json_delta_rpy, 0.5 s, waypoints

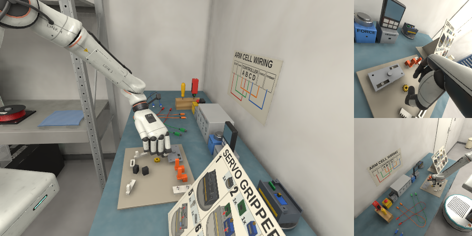R 459 403 57, 1 -1 -100, 71 -70 1, 17, tips 24 39 155, 24 94 156, 9 62 105, -14 57 94, -30 55 85. Base. Camera 581 -190 518, -7 90 -44, 100 9 4

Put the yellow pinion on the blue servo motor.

{"arm": {"position": {"x": -4.0, "y": 1.3, "z": -44.9}, "rotation": {"roll": 0.1, "pitch": 0.6, "yaw": -0.6}, "thumb": {"thumb_x": 0.1, "thumb_y": 0.1, "thumb_z": 0.0}, "index": {"index_x": -0.1, "index_y": -0.1, "index_z": 0.0}, "middle": {"middle_x": 0.0, "middle_y": 0.1, "middle_z": 0.2}, "ring": {"ring_x": -0.1, "ring_y": 0.1, "ring_z": 0.0}, "little": {"little_x": -0.3, "little_y": 0.6, "little_z": -0.9}}, "base": {"forward": -0.1, "left": 0.1, "turn_left": 0.0}}
